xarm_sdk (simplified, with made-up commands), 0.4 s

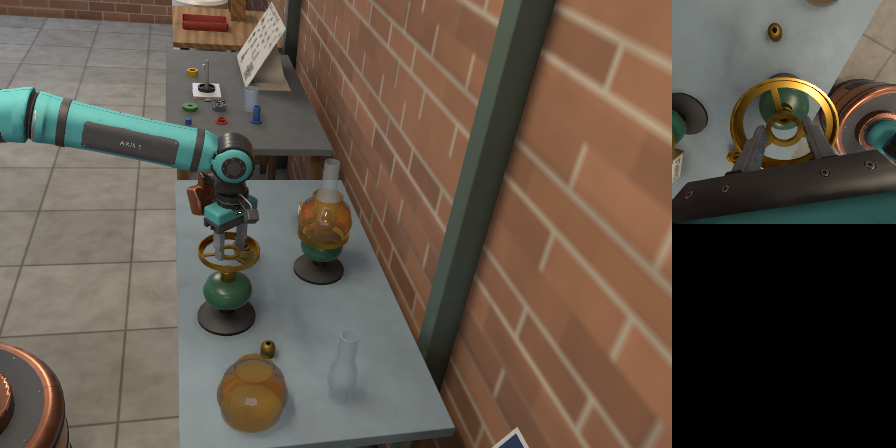R 702 -4 197, 0 0 -100, -78 -63 0, 49. Camera 640 -1145 1001, 21 82 -53, 98 -17 12
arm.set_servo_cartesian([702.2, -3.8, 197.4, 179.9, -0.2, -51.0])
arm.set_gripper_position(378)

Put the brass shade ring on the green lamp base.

arm.set_servo_cartesian([701.8, -1.8, 173.9, 179.9, -0.2, -51.0])
arm.set_gripper_position(301)
